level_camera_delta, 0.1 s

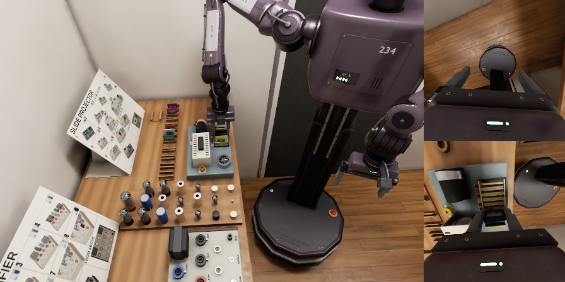R 6 770 787, 0 100 0, 100 0 5, 49. L 410 667 424, 0 100 0, -93 0 37, 110. Base. Camera 864, -3 73 69, 100 4 0

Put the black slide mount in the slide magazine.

R499505500500500500489 L500500500 B500500500
